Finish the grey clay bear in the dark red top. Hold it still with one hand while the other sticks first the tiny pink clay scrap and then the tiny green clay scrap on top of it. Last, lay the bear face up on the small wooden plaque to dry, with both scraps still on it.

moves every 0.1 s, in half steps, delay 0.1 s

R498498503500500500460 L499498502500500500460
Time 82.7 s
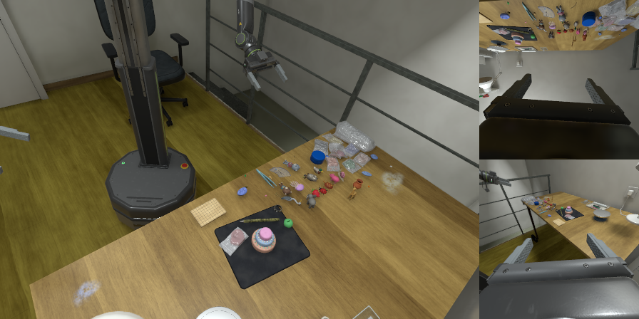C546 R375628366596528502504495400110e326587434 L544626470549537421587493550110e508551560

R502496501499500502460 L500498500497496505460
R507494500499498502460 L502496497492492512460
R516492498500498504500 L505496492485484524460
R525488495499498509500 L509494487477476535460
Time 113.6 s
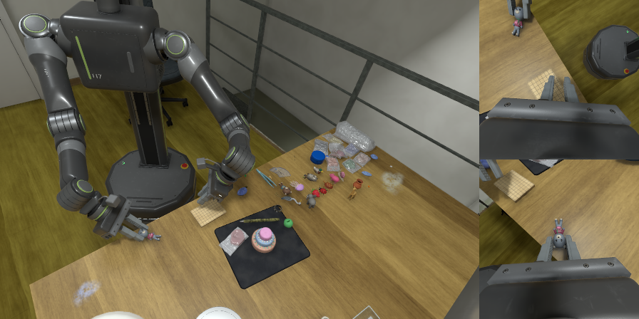C546 R447689348570571491487500401026e375648419 L489680380451587498496500600019e517657453

L574500581501500477500
L576500582501504472500
L577502580501506469500
L575502579502506468500
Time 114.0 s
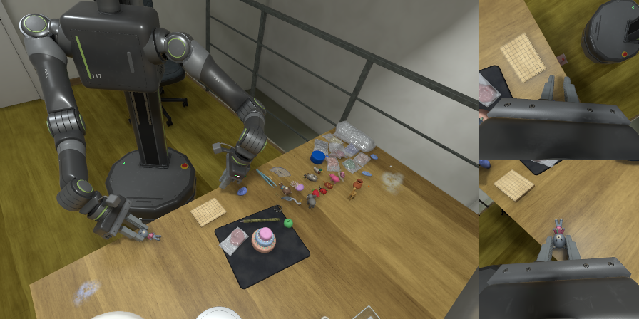C546 R447689348570571491487500401026e375648419 L507681398468595498497501600019e531649471

L572502577502506471500
L555510559502504478500
L534520539501502484500
L517522518
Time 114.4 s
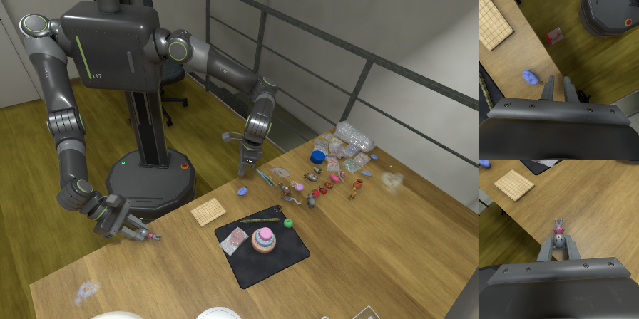C546 R447689348570571491487500401026e375647419 L521683412487599500501500600019e538638485

L505518508
L500512504
L499506502
hold
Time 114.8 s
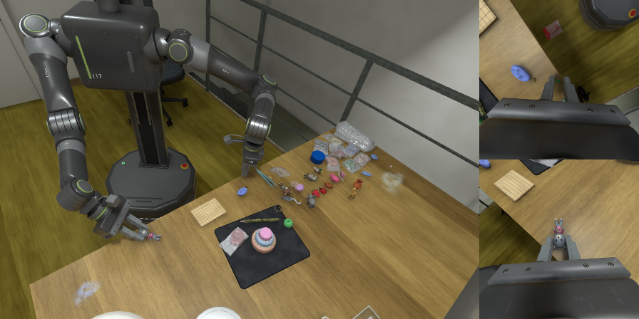C546 R447689348570571491487500401026e375647419 L522687414489599500501500600019e538640486

hold
hold
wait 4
L499504502500498500500
L499512502500496500500
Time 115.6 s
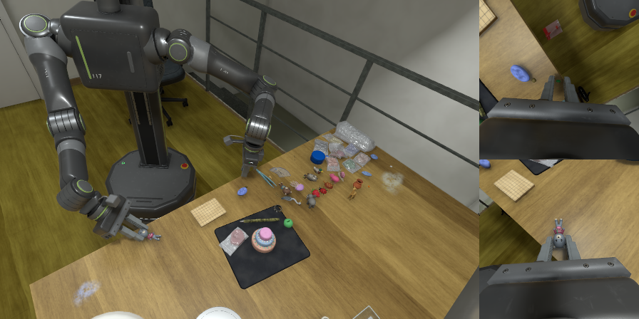C546 R447689348570571491487500401026e375647419 L522688413489599500500500600019e537641486

L499514502
L499512502498498499500
L499508502
L499504502
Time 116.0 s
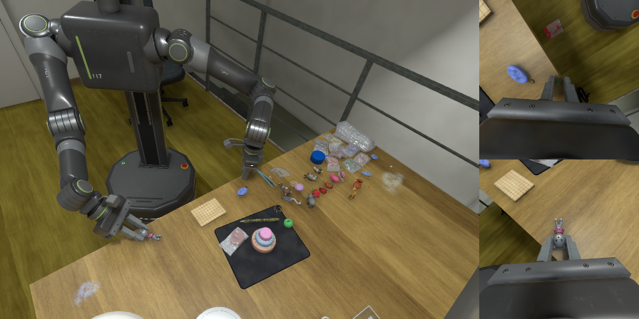C546 R447689348570571491487500401026e375648419 L522691413490599499499501600019e536643486

hold
hold
L499498502
L500496500
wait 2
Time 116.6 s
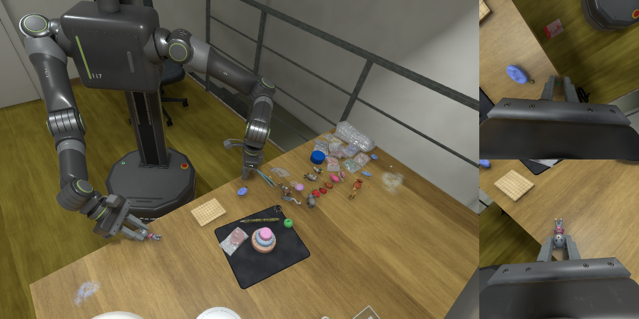C546 R447689348570571491487500401026e375647419 L523691413490599499499501600019e536643486

hold
L496498502500500500490
hold
hold
L499496502
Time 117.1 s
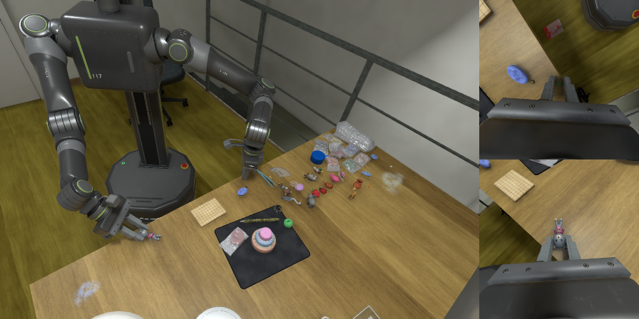C546 R447689348570571491487500401026e375647419 L522691413490599499499500600010e536643486

hold
hold
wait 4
L499484502
L498468496
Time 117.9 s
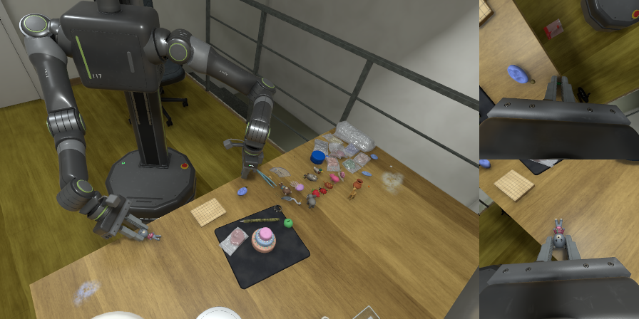C546 R447689348570571491487500401026e375647419 L522691413489599499499500600009e537642486

L484456480500498507500
L467456462500498514500
L445470441499496523500
L426488426498494529500
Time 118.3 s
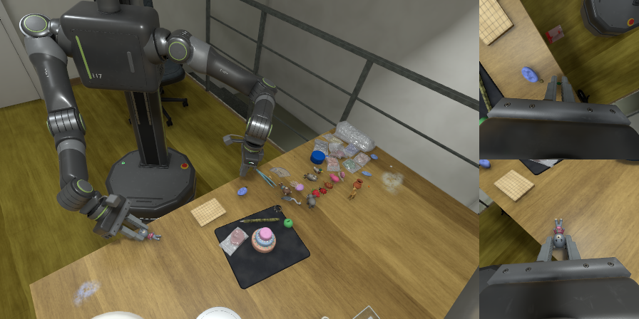C546 R447689348570571491487500401026e375647419 L518682407482598499497500600009e534644476

L420496420498496532500
L420494420498496532500
L419494422497498531500
L418494424497500527500
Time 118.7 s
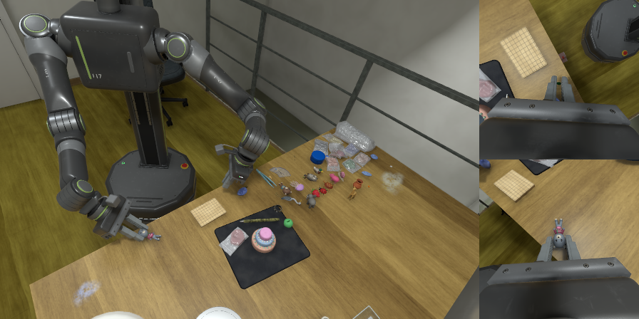C546 R447689348570571491487500401026e375648419 L500681389458591497494500600009e522655457

L420494425499504521500
L420494425499508516500
L421494428499512513500
L419496429499514509500
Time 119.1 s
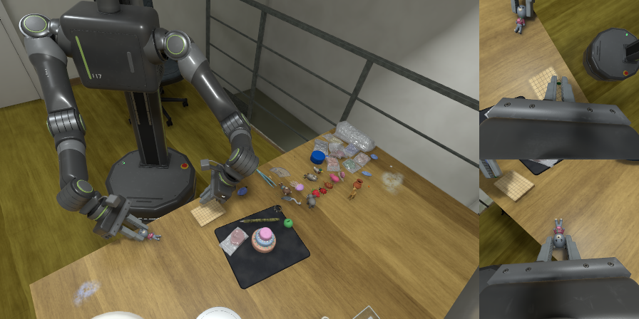C546 R447689348570571491487500401026e375648419 L483680371444583500499500600009e506658439

L419496429500514507500
L420494432499516509500
L422496433499516509500
L426498438498514506500
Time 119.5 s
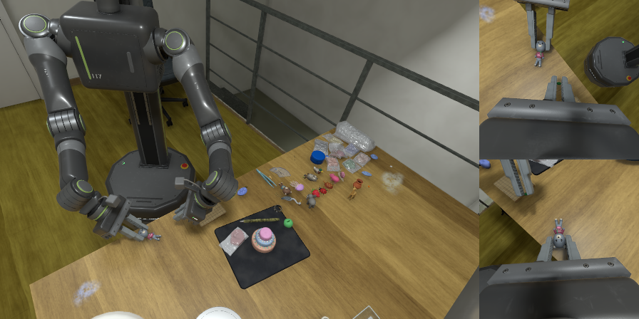C546 R447689348570571491487500401026e375648419 L465680356439579507511499599009e488650421

L436506459500508504500
L450516482499504502500
L467518496
L480514501
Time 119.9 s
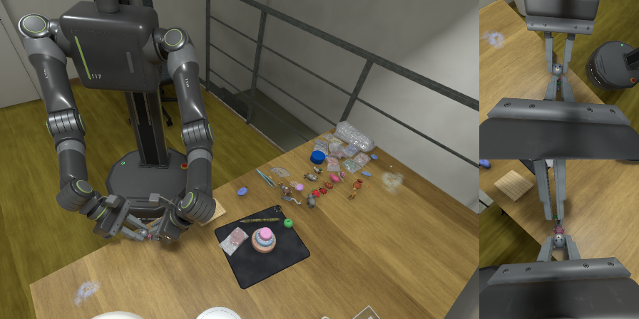C546 R447689348570571491487500401026e375648419 L452682347437577511518500598009e479645414

L487508506
L492502505
L498500503
hold
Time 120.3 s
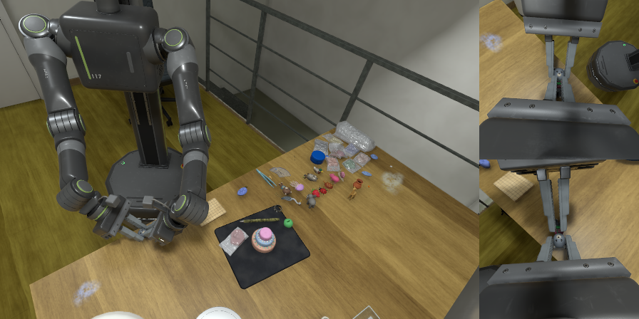C546 R447689348570571491487500401026e375648419 L450684347437577511517500599009e478646415

hold
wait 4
L494502506
L491504506
L492506505
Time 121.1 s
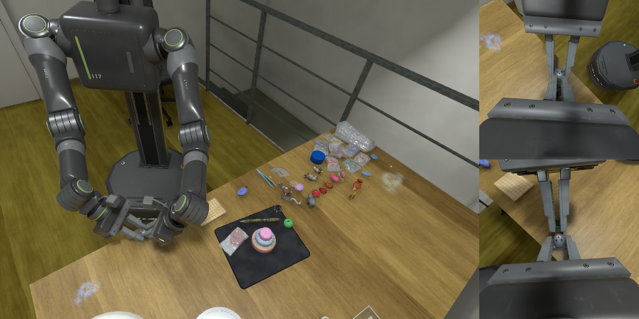C546 R447689348570571491487500401026e375648419 L450685348437577511517500599009e478647415

L495504504
L497502505
hold
L498502503
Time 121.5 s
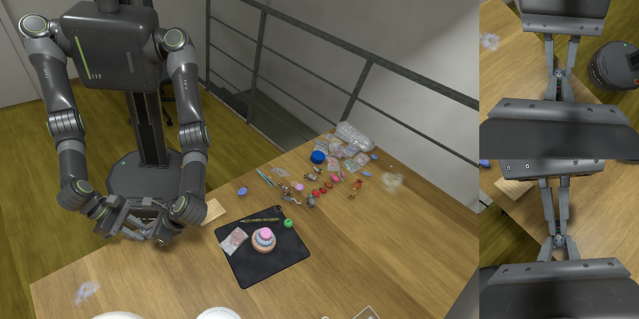C546 R447689348570571491487500401026e375648419 L449686348437577511517500599009e477648415

hold
hold
hold
hold
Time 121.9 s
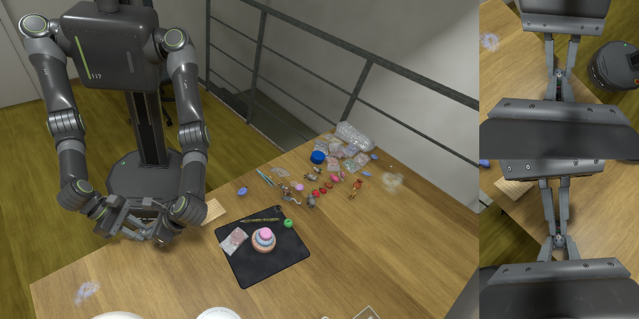C546 R447689348570571491486500401026e375648419 L449686348437577511517500599009e477647415

L498498506500500500503
hold
L498498503
hold
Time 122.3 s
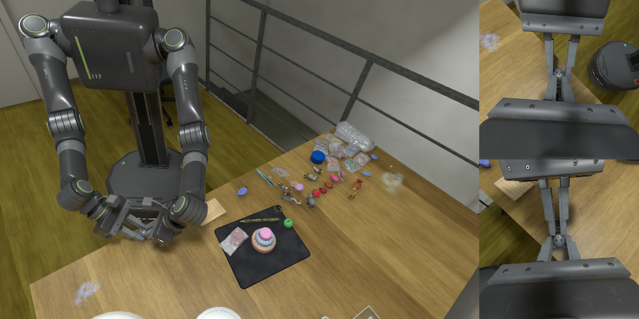C546 R447689348570571491487500401026e375648419 L449686348437577511517500599011e477648415

hold
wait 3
L498498503500500500521
hold
hold
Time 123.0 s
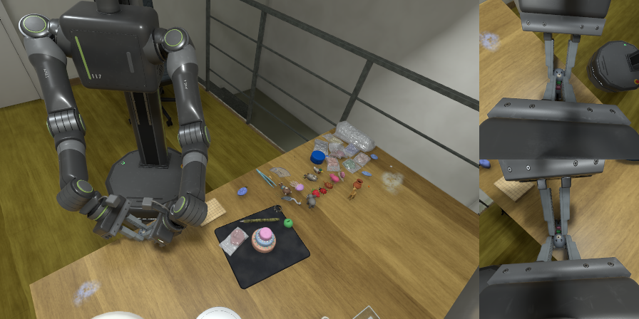C546 R447689348570571491487500401026e375648419 L449687348437577511517500599012e477647415

hold
hold
hold
L502498504
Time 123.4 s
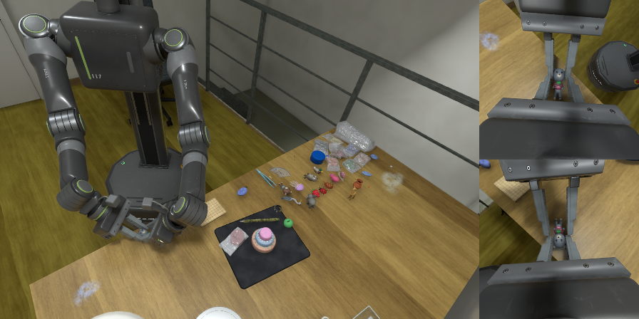C546 R447689348570571491487500401026e375648419 L449687348437577511517500599033e477647415

L511502502499500497500
L517506499499500494500
L523508498499500494500
L523508501499500494500
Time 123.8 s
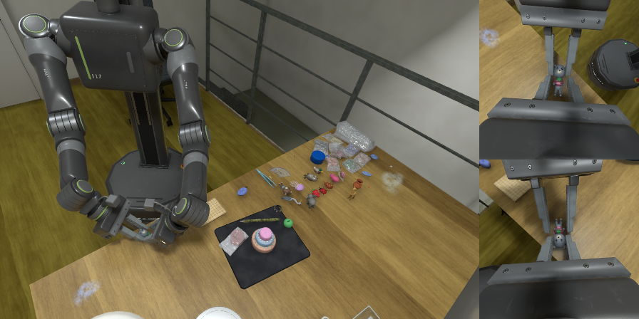C546 R447689348570571491487500401026e375648419 L452688347439578511517500599033e478646414

L518504502
L511502502499500497500
L506500502499500497500
hold
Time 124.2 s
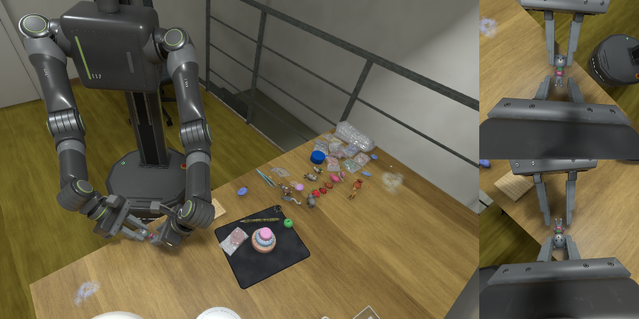C546 R447689348570571491487500401026e375648419 L456689346440580511517500598033e479644414

L498498503
hold
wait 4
L498496506
hold
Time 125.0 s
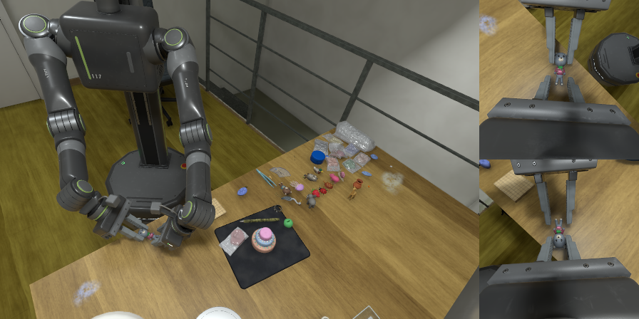C546 R447689348570571491487500401026e375648419 L456690346441580510517500598033e479644414

hold
hold
L497498505
L497498505500500500497
hold
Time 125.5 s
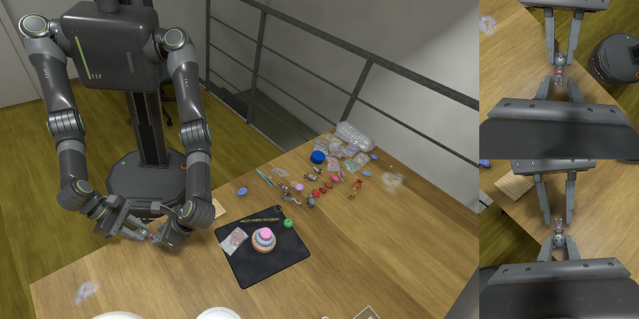C546 R447689348570571491487500401026e375648419 L456690347441580510517500598033e479644414

hold
hold
L498498503498500499497
hold
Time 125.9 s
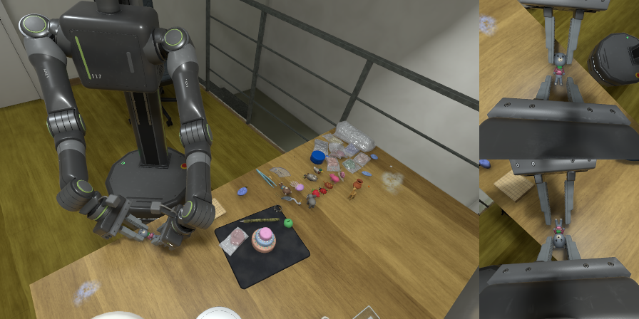C546 R447689348570571491487500401026e375648419 L456690346441580510517500598027e479645414

L497498505500500500497
hold
L497496505500500500497
L498496503
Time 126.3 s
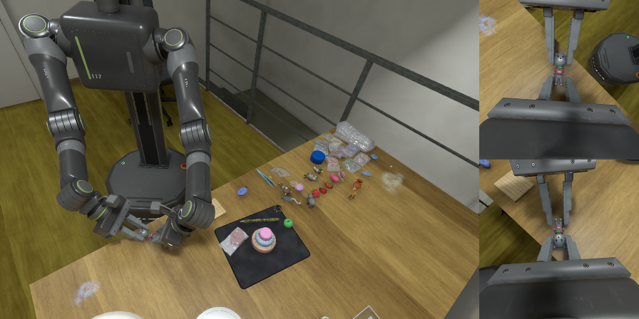C546 R447689348570571491487500401026e375648419 L456690347441580510517500598021e479645414

L498498503500500500497
hold
L497498505500500500497
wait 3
R498498503498500499523 L498496506500500500496
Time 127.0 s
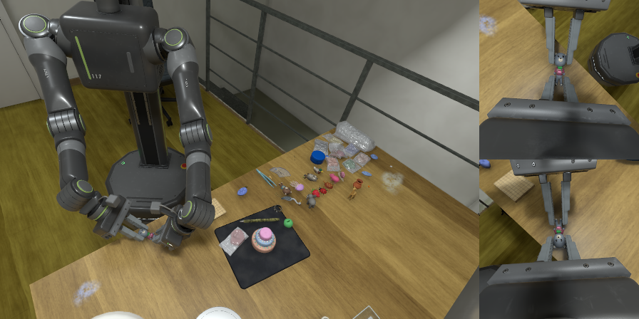C546 R447689348570571491487500401025e375648419 L456690346441580510517500598017e479644414

hold
hold
L498498503
hold
